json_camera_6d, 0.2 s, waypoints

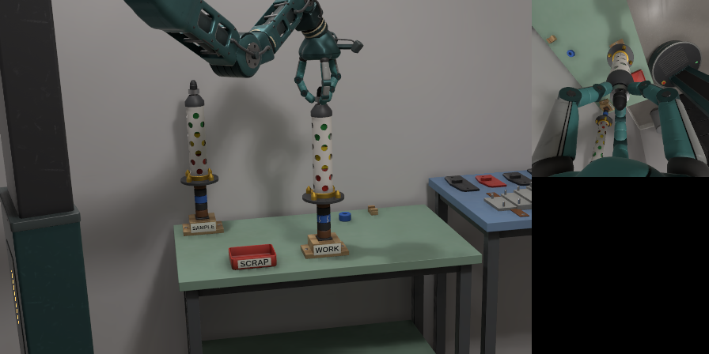R 130 -191 1927, 4 96 26, -74 21 -64, 27, tips 0 -23 152, 19 11 152, -18 10 151. Base. Camera 721, -4 -96 -26
{"arm": {"position": [0.130, -0.191, 1.927], "rotation": [0.672, 0.169, -0.721, -0.740, 0.205, -0.641], "gripper": 0.027, "thumb": [0.000, -0.023, 0.152], "index": [0.019, 0.011, 0.152], "middle": [-0.018, 0.010, 0.151]}, "base": [0.000, 0.000, 0.000]}

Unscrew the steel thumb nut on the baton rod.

{"arm": {"position": [0.129, -0.191, 1.927], "rotation": [0.423, 0.222, -0.879, -0.905, 0.145, -0.399], "gripper": 0.032, "thumb": [0.000, -0.026, 0.152], "index": [0.022, 0.013, 0.152], "middle": [-0.021, 0.012, 0.151]}, "base": [0.000, 0.000, 0.000]}
